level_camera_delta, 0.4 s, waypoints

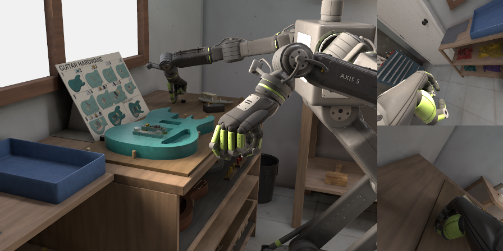R -61 468 1944, 0 100 0, 42 0 91, 0, tips 15 37 124, 16 57 125, 6 44 72, -10 40 64, -21 39 58. L 99 310 782, 0 100 0, 92 0 38, 11, tips 17 -28 106, 17 -65 108, 7 -44 74, -10 -40 66, -21 -39 59. Base. Camera 496, 0 29 96, 100 -1 0

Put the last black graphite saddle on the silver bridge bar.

R501496500t501513496i502488496m500500496r500500496l501501497 L500500500500501500500t500500500i501500500m500500500l499500500 B500500500
